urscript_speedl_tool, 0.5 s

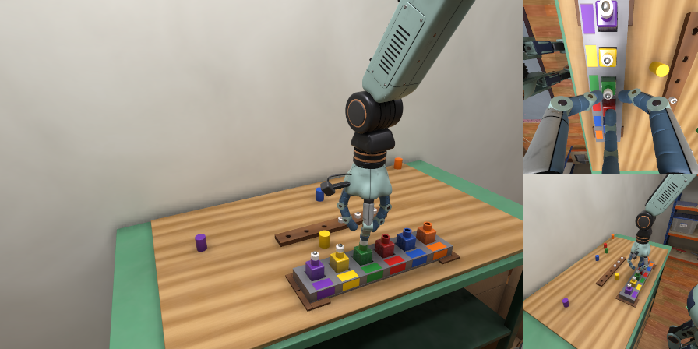R 190 406 587, 0 100 1, 18 -1 98, 27, tips 0 -22 146, 19 10 146, -19 11 147. Base. Camera 1376, -3 42 91, 100 6 0

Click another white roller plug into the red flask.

speedl(in_tool([0.039, 0.199, -0.019, 0.00, 0.00, 0.00]), a=5)
rq_move(205)
set_thumb([0.000, 0.000, 0.000])
set_index([0.000, 0.000, 0.000])
set_middle([0.000, 0.000, 0.000])
set_base([0.000, 0.000, 0.000])
